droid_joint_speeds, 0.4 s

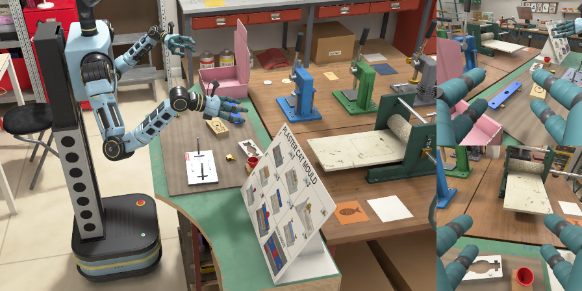R joints 6 33 28 118 -136 64 -105, 558 -442 1090, 94 0 -33, 5 -99 16, 70, tips 19 -44 131, 19 43 131, -19 43 131, -19 -43 131. L joints -4 22 15 133 -93 63 -128, 452 149 1097, 57 -82 -7, -82 -57 3, 46, tips 19 30 131, 19 -32 132, -19 -32 132, -19 32 132. Torso joints 699. Base. Camera 242 -1808 1903, 14 81 -57, 98 -19 -2

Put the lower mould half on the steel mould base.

[0.23, 0.25, -0.58, -0.17, -0.65, 0.14, 0.90, 0.35, 0.000, 0.000, 0.000, 0.000, 0.000, 0.000, 0.000, 0.000, 0.000, 0.000, 0.000, 0.000, -0.01, 0.00, 0.00, 0.00, 0.00, 0.00, 0.00, 0.62, 0.000, 0.002, -0.002, 0.000, 0.000, 0.000, 0.000, 0.000, 0.000, 0.000, 0.000, 0.000, 0.002, 0.000, 0.000, 0.000]
